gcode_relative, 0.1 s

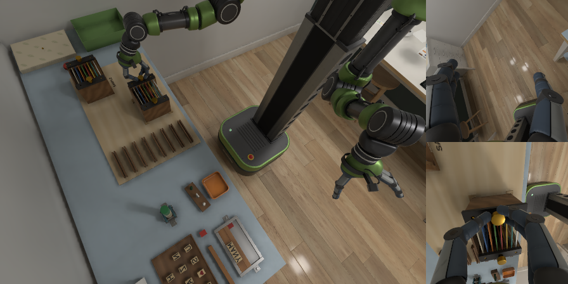R 662 -333 152, -14 1 -99, -99 1 14, 15, tips 0 -18 145, 12 8 144, -12 20 147. L 336 534 350, -18 68 -71, 67 -45 -59, 126, tips 0 75 145, 12 -74 147, -12 -74 147. Base. Camera 812 357 917, -30 -30 -91, -83 55 9

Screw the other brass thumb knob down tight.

T1 G91 G1 X0.9 Y-0.4 Z2.2 A0.0 B0.0 C0.0 S21.0
T1 M100 (thumb) 0.0 -3.2 -0.1
T1 M100 (index) 0.0 3.3 -0.2
T1 M100 (middle) 0.0 4.4 0.2
